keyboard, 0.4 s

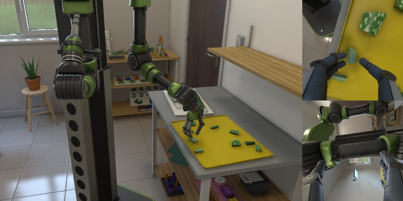R -249 157 916, -10 -14 98, -6 99 14, 126, tips 0 -75 146, 12 74 147, -12 74 147. L 219 681 1169, 0 100 1, 86 0 51, 32, tips 0 25 145, 12 -24 147, -12 -24 147. Base. Camera 1530, 0 39 92, 100 0 0

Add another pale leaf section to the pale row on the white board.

L> s1 x1
